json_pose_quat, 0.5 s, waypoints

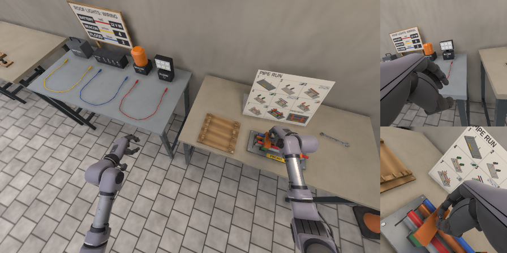R 533 -457 103, 0 1 -100, 100 -5 0, 1, tips 15 35 124, 21 57 125, 5 45 63, -12 43 56, -28 41 50. L 475 273 153, 34 -41 -84, -94 -15 -31, 26, tips 15 -26 124, 22 -67 125, 5 -68 125, -11 -40 66, -27 -37 60. Base. Head 0 63. Camera 223 0 853, 45 0 -89, 0 -100 0
{"right": {"position": [0.533, -0.457, 0.103], "rotation": [0.002, -0.726, -0.688, -0.003], "gripper": 0.001, "thumb": [0.015, 0.035, 0.124], "index": [0.021, 0.057, 0.125], "middle": [0.005, 0.045, 0.063], "ring": [-0.012, 0.043, 0.056], "little": [-0.028, 0.041, 0.050]}, "left": {"position": [0.475, 0.273, 0.153], "rotation": [0.036, 0.706, -0.651, 0.277], "gripper": 0.026, "thumb": [0.015, -0.026, 0.124], "index": [0.022, -0.067, 0.125], "middle": [0.005, -0.068, 0.125], "ring": [-0.011, -0.040, 0.066], "little": [-0.027, -0.037, 0.060]}, "base": [0.000, 0.000, 0.000], "head": [-0.001, 1.099]}

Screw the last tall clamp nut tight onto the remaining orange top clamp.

{"right": {"position": [0.531, -0.457, 0.103], "rotation": [0.000, -0.831, -0.557, -0.002], "gripper": 0.000, "thumb": [0.018, 0.048, 0.119], "index": [0.020, 0.044, 0.119]}, "left": {"index": [0.023, -0.067, 0.125], "ring": [-0.012, -0.040, 0.065]}}
